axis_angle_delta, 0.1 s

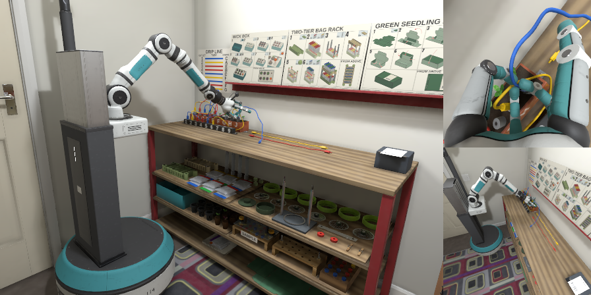R 803 -177 896, 77 -34 -54, -50 22 -84, 6, tips 0 -12 131, 95 -31 142, 10 3 127, -9 4 127, -95 -31 142. Base. Camera -623 -1312 1173, 71 65 -27, 68 -74 2

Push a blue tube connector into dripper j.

position: 0.0 0.0 -0.5; rotation: 0.32 0.95 0.04 0.3; gripper: 2.7; thumb: 0.0 -1.1 0.2; index: 1.3 -0.4 -0.9; middle: 0.5 1.5 0.6; ring: -0.5 1.5 0.6; little: -1.1 -0.4 -0.8
base: 0.0 0.0 0.0
